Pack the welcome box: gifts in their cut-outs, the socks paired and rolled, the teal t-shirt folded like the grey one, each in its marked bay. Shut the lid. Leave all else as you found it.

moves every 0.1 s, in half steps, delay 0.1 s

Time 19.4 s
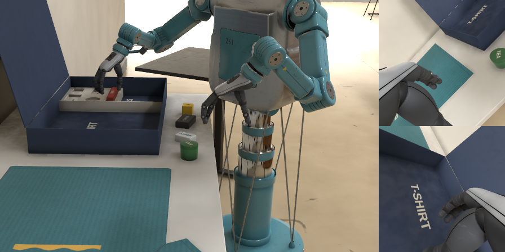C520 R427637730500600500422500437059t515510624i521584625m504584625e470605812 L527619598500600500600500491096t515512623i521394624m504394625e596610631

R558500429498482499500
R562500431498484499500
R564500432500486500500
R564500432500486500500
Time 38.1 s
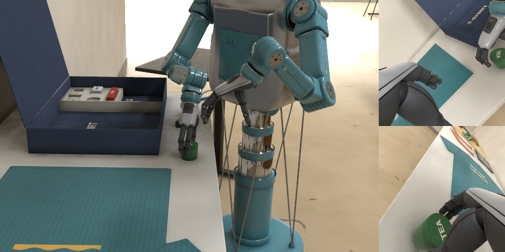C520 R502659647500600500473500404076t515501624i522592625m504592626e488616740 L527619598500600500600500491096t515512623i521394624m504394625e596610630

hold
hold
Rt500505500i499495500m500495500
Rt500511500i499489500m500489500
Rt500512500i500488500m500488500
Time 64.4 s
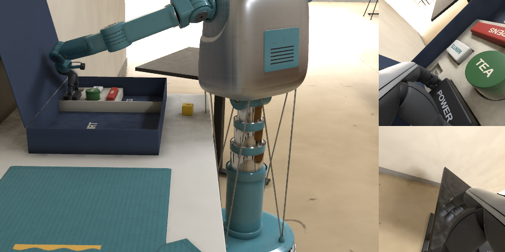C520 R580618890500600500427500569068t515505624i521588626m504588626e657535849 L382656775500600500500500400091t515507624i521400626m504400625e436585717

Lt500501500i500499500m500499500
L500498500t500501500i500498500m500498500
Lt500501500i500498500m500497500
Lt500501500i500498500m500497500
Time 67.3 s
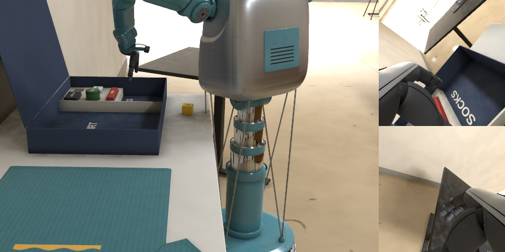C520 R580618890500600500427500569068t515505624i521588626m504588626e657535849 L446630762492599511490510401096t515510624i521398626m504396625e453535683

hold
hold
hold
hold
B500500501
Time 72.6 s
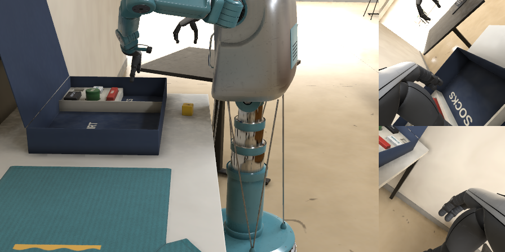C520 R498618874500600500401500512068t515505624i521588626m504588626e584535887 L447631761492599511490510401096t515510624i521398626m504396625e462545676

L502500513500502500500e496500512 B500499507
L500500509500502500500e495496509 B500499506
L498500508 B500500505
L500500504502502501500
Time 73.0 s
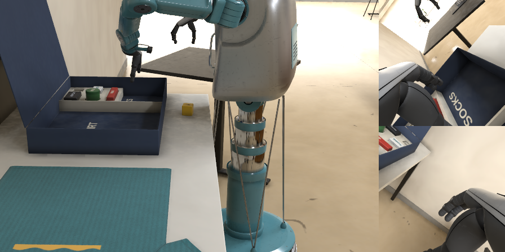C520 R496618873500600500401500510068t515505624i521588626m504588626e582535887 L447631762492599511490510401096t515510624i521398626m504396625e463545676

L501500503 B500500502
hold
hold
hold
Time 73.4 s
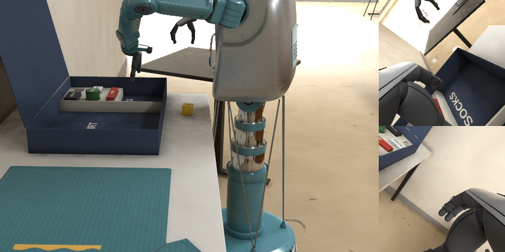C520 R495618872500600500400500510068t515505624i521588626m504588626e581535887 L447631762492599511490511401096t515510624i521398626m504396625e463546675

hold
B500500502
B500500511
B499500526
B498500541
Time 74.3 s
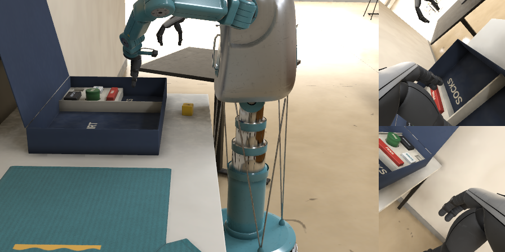C520 R477618859500600500400500493068t515505624i521588626m504588626e559535888 L449631742490599510507511401096t515510624i521398626m504396625e479546660

B498500563
B498500556
B498499545
B499499530
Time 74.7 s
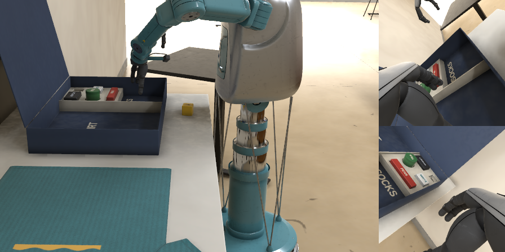C520 R460618839500600500404500473068t515505624i521588626m504588626e534535884 L455631719488599508526511404096t515510624i521398626m504396625e501546645

B500500514
hold
hold
hold
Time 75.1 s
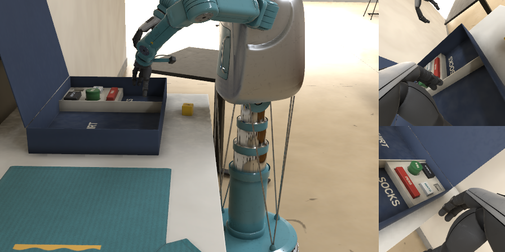C520 R455618833500600500405500468068t515505624i521588626m504588626e527535883 L457631713488599507531511406096t515510624i521398626m504396625e507546641

hold
hold
hold
L500498496
L501494485498498499500
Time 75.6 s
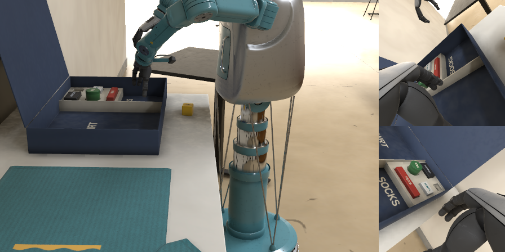C520 R455618834500600500405500468068t515505624i521588626m504588626e527535883 L457631713488599507531511406096t515510624i521398626m504396625e507546641

L503488472496498500500
L506480460494496499500
L509474450492494498500
L513470441489494499500
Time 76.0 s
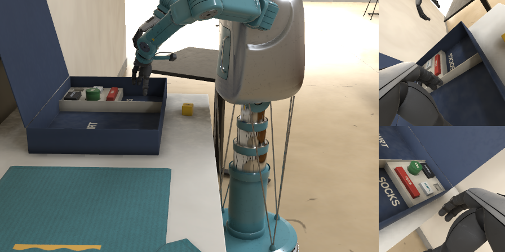C520 R455618834500600500405500468068t515505624i521588626m504588626e527535883 L458627706488599504534507406096t515510624i521398626m504396625e511543639

L518466433489492499500
L524462426490490497500
L531458426491488495500
L538458425491488495500
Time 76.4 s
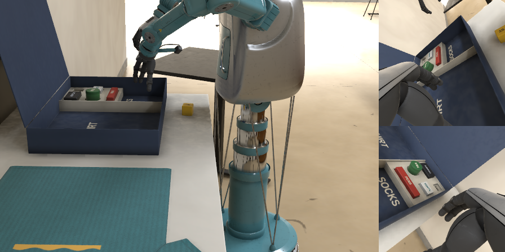C520 R455618834500600500405500468068t515505624i521588626m504588626e527535883 L462620691490599496540500408096t515510624i521398626m504396625e522537632

L544462426493488496500
L549468429496488495500
L553476431498488495500
L557490435500488496500
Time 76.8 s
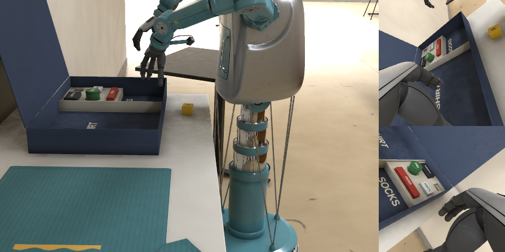C520 R455618834500600500405500468068t515505624i521588626m504588626e527535883 L472612676493599491548496412096t515510624i521398626m504396625e540537624

L556508446503492495500e587568474
L552522462507496495500e575582483
L545534483509502496500e558600490
L537540504511508497500e538610500
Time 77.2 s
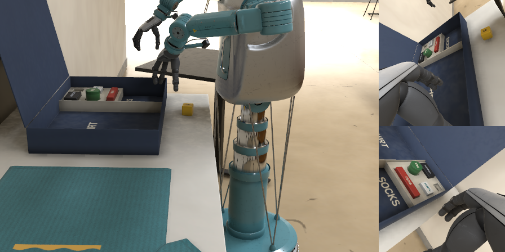C520 R455618834500600500405500468068t515505624i521588626m504588626e527535883 L484614666496600495552498415096t515510624i521398626m504396625e559552618

L530544525514514496500e520614509
L521540545514520499500e504616518
L512534563515526501500e486612526
L505528575514530503500e470606534
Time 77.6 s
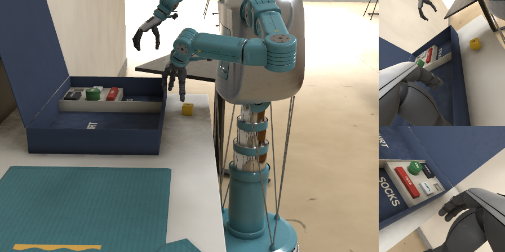C520 R455618834500600500405500468068t515505624i521588626m504588626e527535883 L489623673497600506541507409096t515510624i521398626m504396625e564576620

L500520584512532504500e456596540
L497510587510534507500e448584542
L495502586509534509500e441572546
L495498581506534510500e440560548
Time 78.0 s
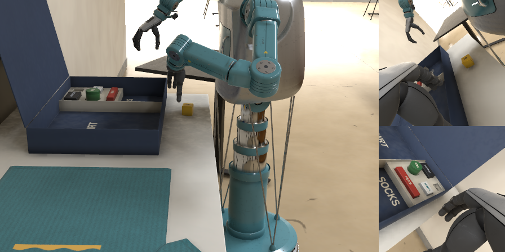C520 R455618834500600500405500468068t515505624i521588626m504588626e527535883 L489627691495599515518516403096t515510624i521398626m504396625e556597628

L496494575503532511500e441546546
L497490569502530510500e443536542
L497488560502526510500e450528539
L498488546500522509500e458518532
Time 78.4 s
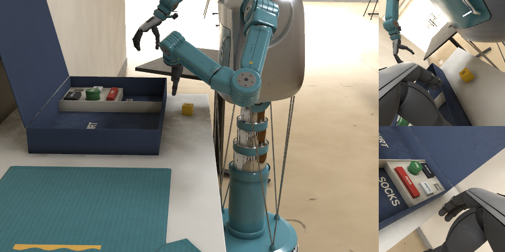C520 R455618834500600500405500468068t515505624i521588626m504588626e527535883 L488625707492598518493518402096t515510624i521398626m504396625e543608638

L499490536501518507500e468512526
L500494525500512504500e476508519
L500498513501506503500
L500498504
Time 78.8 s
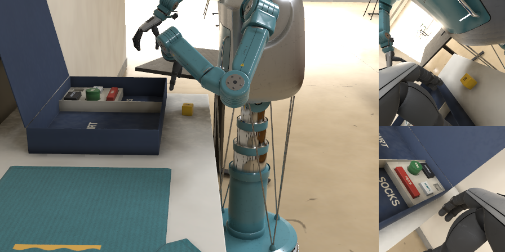C520 R455618834500600500405500468068t515505624i521588626m504588626e527535883 L488623714490598519481517403096t515510624i521398626m504396625e536611644

hold
L500500500500500500500
hold
L501502503t500495501i499500500m500503500
L504506514t500489501i500506500m500508500
L509512530t500486501i500509500m500512500
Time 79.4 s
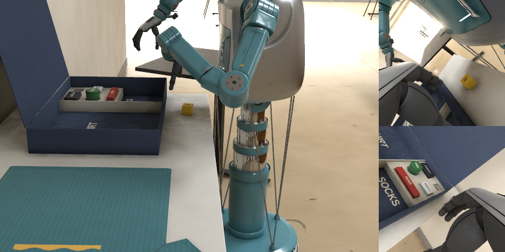C520 R455618834500600500405500468068t515505624i521588626m504588626e527535883 L488623715489597520481517403096t515510624i521398626m504396625e535611644

L515520549t500489500i500510499m500512500
L520526561t500491499i500509499m500512500
L521528566t499497500i500503500m500505500
L521530566t499497500i500505500m500504500
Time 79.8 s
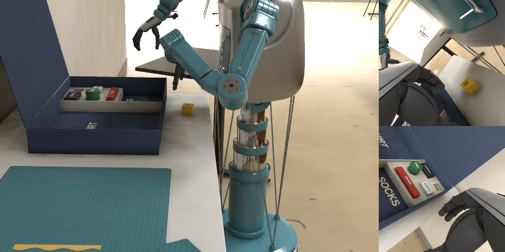C520 R455618834500600500405500468068t515505624i521588626m504588626e527535883 L491627724489598519481517403068t516494625i521411625m504411625e534615649

L521530566500502500500t500495500m500501500
L520530568t500499500i500501500m500502500
L520530568t500498500i500502500m500502500
L521532566t500501500i500501500m500501500
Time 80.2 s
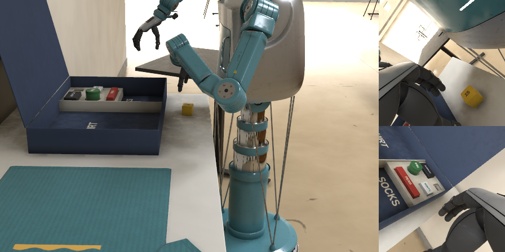C520 R455618834500600500405500468068t515505624i521588626m504588626e527535883 L495633736490598519480517404061t515490625i521415625m504415625e533620657

L518536560
L517542552
L513546543e518520535
L510546532500500500500e520518527
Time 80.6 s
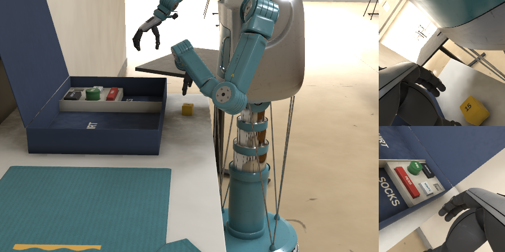C520 R455618834500600500405500468068t515505624i521588626m504588626e527535883 L499642751490598519480517404060t515491625i521416625m504416625e534625666

L506538523
L504528514
L501514507
hold
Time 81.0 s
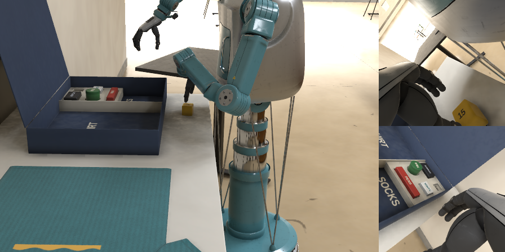C520 R455618834500600500405500468068t515505624i521588626m504588626e527535883 L501650757490598519480517403060t515491625i521416625m504416625e538628670

hold
hold
L502508496
L501516494500498500500
L500528491
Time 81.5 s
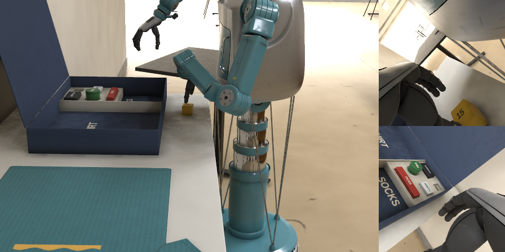C520 R455618834500600500405500468068t515505624i521588626m504588626e527535883 L501651757490598519480517404060t515491625i521416625m504416625e538628670

L501536489500496500500
L502538492
L502532496
L498524499
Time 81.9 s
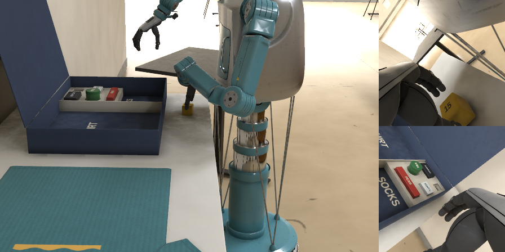C520 R455618834500600500405500468068t515505624i521588626m504588626e527535883 L501657755489598519482517403060t515491625i521416625m504416625e542629668

L500516500
L500508500
hold
hold
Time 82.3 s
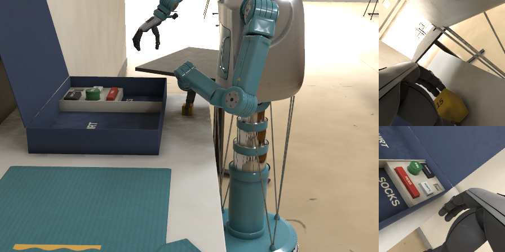C520 R455618834500600500405500468068t515505624i521588626m504588626e527535883 L501661755489598519482517403060t515491625i521416625m504416625e543629668

L500500500t500498500i500503500m500503500
Lt500492500i500508500m500509500
Lt500489500i500512500m500512500
Lt500489500i500512500m500512500
Lt500489500i500512500m500512500
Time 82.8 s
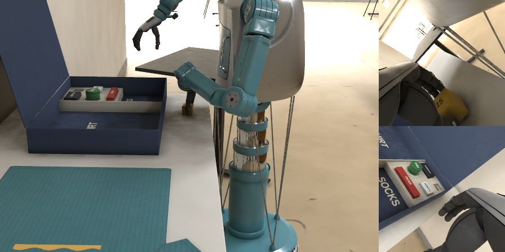C520 R455618834500600500405500468068t515505624i521588626m504588626e527535883 L501662755489598519482517403043t515483625i521425625m504425626e543629668

Lt500501500i500501500m500500499
Lt500495499i500502499m500500499
Lt501489497i500504498m500501498
Lt501486497i500507498m500503499
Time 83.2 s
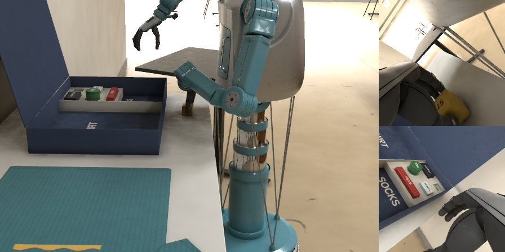C520 R455618834500600500405500468068t515505624i521588626m504588626e527535883 L501661755489598519482517403040t515483625i521428626m504427625e543629668

Lt501488498m500504499
Lt501487498i500510499m500506499
hold
hold
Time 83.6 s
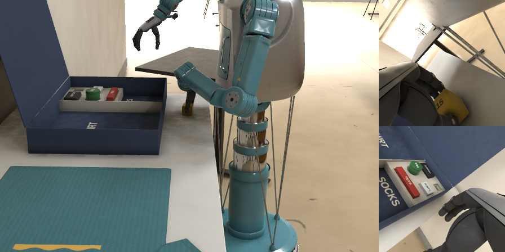C520 R455618834500600500405500468068t515505624i521588626m504588626e527535883 L501662755489598519482517403038t515481624i521428625m504428625e543629668

L500482496
L498460490
L494440481
L491428470500498500500
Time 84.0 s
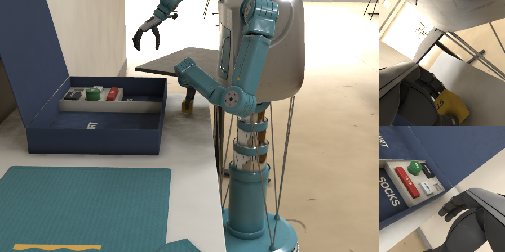C520 R455618834500600500405500468068t515505624i521588626m504588626e527535883 L501658754489598519482517403038t515481624i522429626m504428625e542628667

L486428458500494500500e485484476
L479434450500490500500
L473442440498486499500
L467448435498484499500
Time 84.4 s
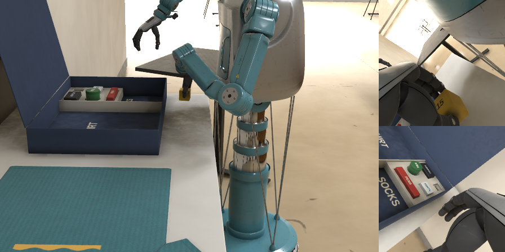C520 R455618834500600500405500468068t515505624i521588626m504588626e527535883 L497641744488598518487517402038t515481624i522429626m504428625e539625662

L464458431500482500500
L465466427500480500500
L464478424500478500500
L462488423500476500500
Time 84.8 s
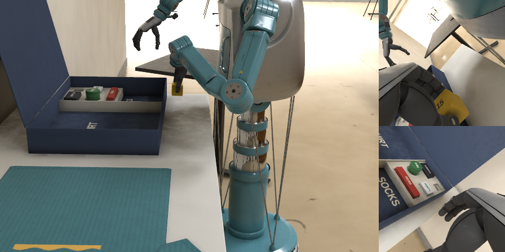C520 R455618834500600500405500468068t515505624i521588626m504588626e527535883 L490633729486598516501517401038t515481624i522429626m504428625e539619652

L461496420500474500500e531480462
L460498417500472500500e533482468
L460498417500472500500
L460498417500472500500
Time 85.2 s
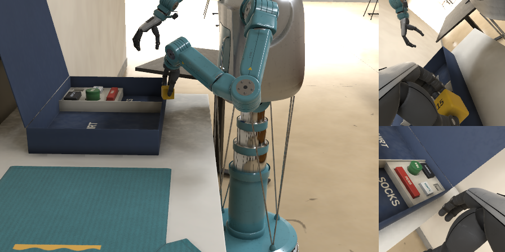C520 R455618834500600500405500468068t515505624i521588626m504588626e527535883 L481631711483598514520517404038t515481624i522429626m504428625e545614644

L459500419500472500500
L459500419497472501500
L460498417497472501500
L460498417500472500500
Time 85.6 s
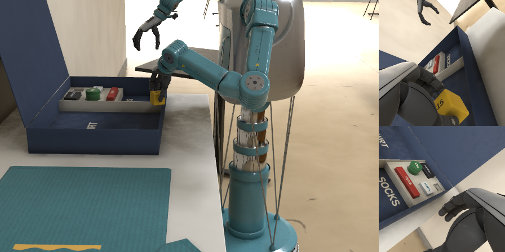C520 R455618834500600500405500468068t515505624i521588626m504588626e527535883 L474631696481598510537517409038t515481624i522429626m504428625e550610638

L461500420500472500500
L461498420499472502500
L459498419497472501500
L461498420500474500500
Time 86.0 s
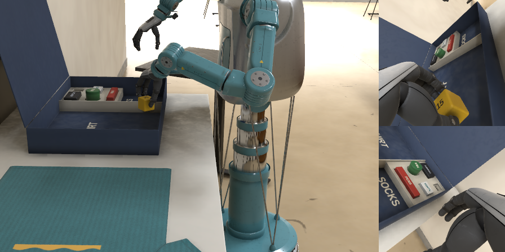C520 R455618834500600500405500468068t515505624i521588626m504588626e527535883 L464631676479598506557517420038t515481624i522429626m504428625e552606635

L465498427500476500500
L470498437497478501500e493498501
L475498453497482501500
L483500468500488500500
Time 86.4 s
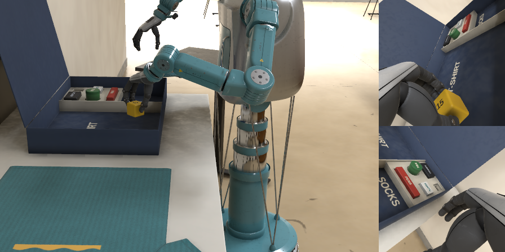C520 R455618834500600500405500468068t515505624i521588626m504588626e527535883 L457631661478598501570517431038t515481624i522429626m504428625e551605634

L491500484
hold
L500498500
hold
B500500499
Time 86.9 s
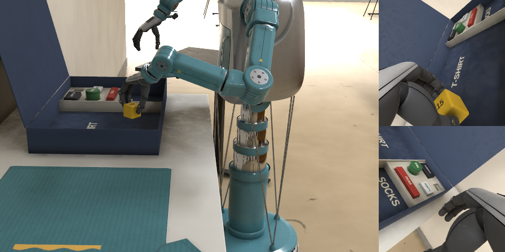C520 R455618834500600500405500468068t515505624i521588626m504588626e527535883 L455631658478598501573517433038t515481624i522429626m504428625e550605634

B500500495
B500500487
B501500478
B501500468
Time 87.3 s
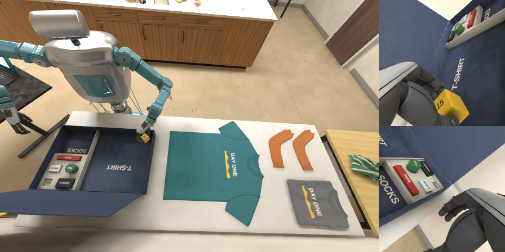C561 R257714360500600500526500403068t515505624i521588626m504588626e213631433 L432726349498598478571517568038t515481624i522429626m504428625e463700443

B501501460
B501501452
B501500445
B501500439
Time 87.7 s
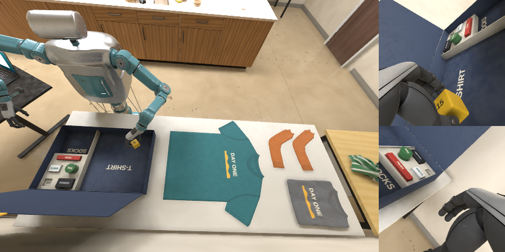C561 R244714371500600500513500401068t515505624i521588626m504588626e210631449 L417726337495598479580517558038t515481624i522429626m504428625e459700428

B501500433
B501501429
B501501425
B502501423
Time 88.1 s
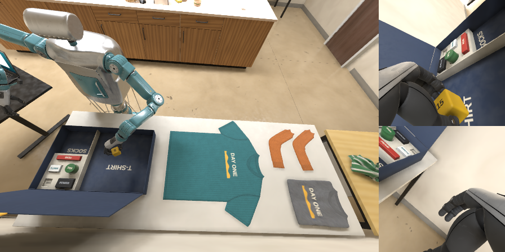C561 R227714394500600500492500400068t515505624i521588626m504588626e210631476 L388726324491598481590517540038t515481624i522429626m504428625e449700405

B502500422
B502500421
B501501422
B501501424
